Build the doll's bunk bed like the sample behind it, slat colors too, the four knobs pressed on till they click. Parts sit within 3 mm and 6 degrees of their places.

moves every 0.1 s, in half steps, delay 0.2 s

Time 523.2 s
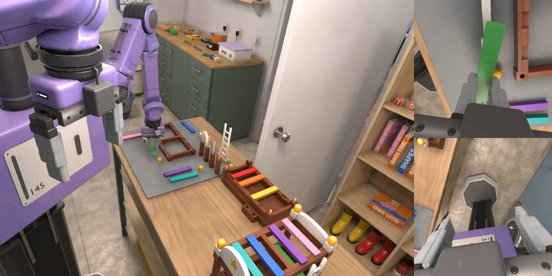C532 R463566335500600500456500410094e398536289 L462681500499600500599501516021e453543491

L616490424498534499500
L616490424498534499500
L614488423498534499500e538502467
L613488425499534497500e525506485
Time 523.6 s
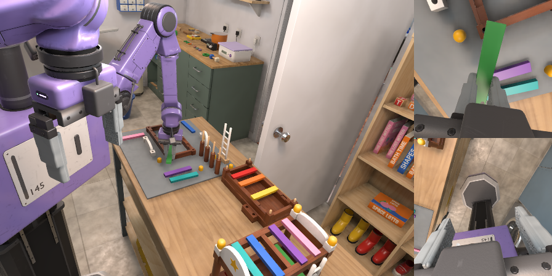C532 R463566335500600500456500410094e398536289 L482679487499600500600501496021e469541481

L611488421499532497500e516514505
L611488421499532497500e514526524
L607488423498532499500e514538536
L591490435498528499500e510544543
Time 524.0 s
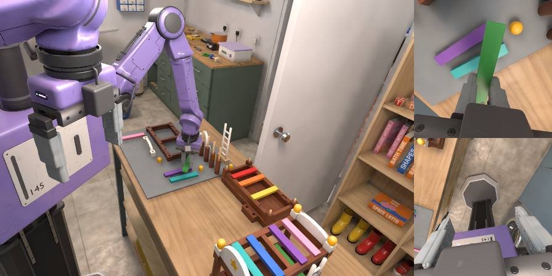C532 R463566335500600500456500410094e398536289 L502677473499600500597501475021e475542477

L571492446498522499500e498564568
L558494455498518499500e473606609
L557494457501518498500e471646622
L570494451501522498500e482690607
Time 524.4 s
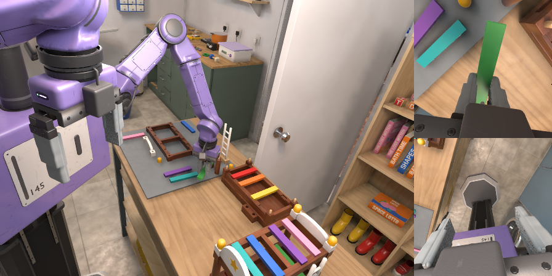C532 R463566335500600500456500410094e398536289 L517676461499600500591501459021e477550484

L584492440501526498500e507712564
L598492430501528498500
L606492425501530498500e554696471
L613492429502532501500e567652440
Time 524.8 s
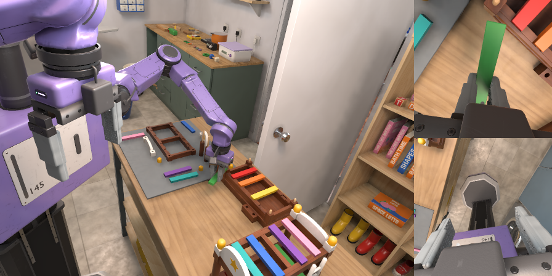C532 R463566336500600500456500410094e398536289 L530674452500600499585500447021e473580504

L615494433500534500500e580602417
L620498445501536498500e585554409
L625502459501536498500
L629512473501534498500
